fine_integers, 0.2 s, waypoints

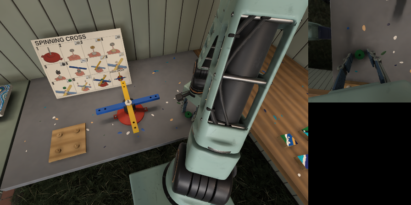R 320 -160 25, -1 0 -100, 92 40 0, 54. Base. Camera -9 115 647, 57 -16 -81, -28 -96 0
31992,-15964,2529,-17121,-26254,20,5377,0,0,0

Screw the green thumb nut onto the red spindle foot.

31987,-15957,2535,-17159,-26228,25,2276,-31,5,3
